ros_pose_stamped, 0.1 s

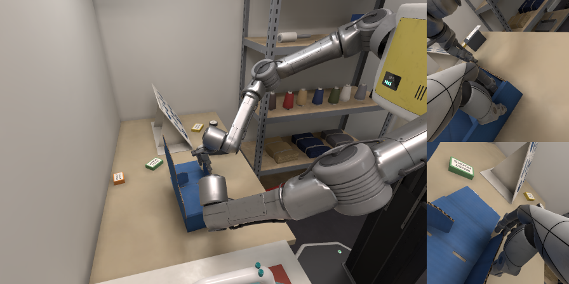R 675 -266 51, -10 0 -100, 35 -94 -3, 63, tips 12 12 135, 25 91 136, 7 91 135, -11 91 132. L 647 10 53, 7 -1 -100, 14 99 0, 4, tips 17 -39 134, 24 -62 136, 7 -56 134, -12 -52 129. Base. Camera 691 599 700, -5 -86 -51, -100 6 0
right_pose: {position: {x: 0.6749, y: -0.2658, z: 0.0507}, orientation: {x: -0.983, y: -0.176, z: 0.049, w: 0.008}}
right_gripper: {position: 0.0627}
right_thumb: {thumb_x: 0.0122, thumb_y: 0.0122, thumb_z: 0.1345}
right_index: {index_x: 0.0248, index_y: 0.0911, index_z: 0.1355}
right_middle: {middle_x: 0.0070, middle_y: 0.0912, middle_z: 0.1349}
right_ring: {ring_x: -0.0113, ring_y: 0.0913, ring_z: 0.1315}
left_pose: {position: {x: 0.6468, y: 0.0101, z: 0.0526}, orientation: {x: 0.072, y: 0.997, z: -0.001, w: 0.036}}
left_gripper: {position: 0.0041}
left_thumb: {thumb_x: 0.0167, thumb_y: -0.0388, thumb_z: 0.1336}
left_index: {index_x: 0.0241, index_y: -0.0621, index_z: 0.1364}
left_middle: {middle_x: 0.0065, middle_y: -0.0561, middle_z: 0.1340}
left_ring: {ring_x: -0.0116, ring_y: -0.0523, ring_z: 0.1294}
base: {forward: 0.0000, left: 0.0000, turn_left: 0.000}

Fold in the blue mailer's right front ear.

right_pose: {position: {x: 0.6657, y: -0.2375, z: 0.0514}, orientation: {x: -0.990, y: -0.133, z: 0.045, w: 0.002}}
right_gripper: {position: 0.0636}
right_thumb: {thumb_x: 0.0119, thumb_y: 0.0115, thumb_z: 0.1346}
right_index: {index_x: 0.0248, index_y: 0.0913, index_z: 0.1355}
right_middle: {middle_x: 0.0069, middle_y: 0.0905, middle_z: 0.1348}
right_ring: {ring_x: -0.0113, ring_y: 0.0906, ring_z: 0.1315}
left_pose: {position: {x: 0.6442, y: 0.0094, z: 0.0482}, orientation: {x: 0.085, y: 0.996, z: 0.001, w: 0.035}}
left_gripper: {position: 0.0000}
left_thumb: {thumb_x: 0.0107, thumb_y: -0.0758, thumb_z: 0.1156}
left_index: {index_x: 0.0192, index_y: -0.0338, index_z: 0.1228}
left_middle: {middle_x: 0.0064, middle_y: -0.0531, middle_z: 0.1320}
left_ring: {ring_x: -0.0116, ring_y: -0.0503, ring_z: 0.1284}
base: {forward: 0.0000, left: 0.0001, turn_left: 0.000}
